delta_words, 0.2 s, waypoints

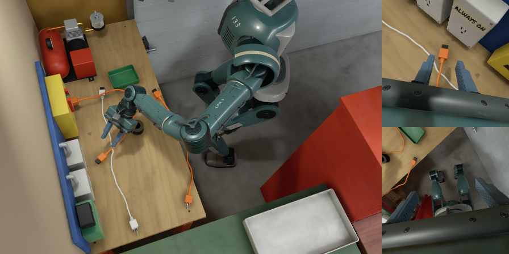R 30 920 986, 0 100 0, 9 0 100, 110. L -178 1251 539, -45 71 -54, -76 2 65, 41. Base. Camera 2099, 9 90 43, 100 -10 0

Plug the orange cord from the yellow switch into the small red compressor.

R right 0 L left 4 down 17 near 6 ccw 2 B500500500
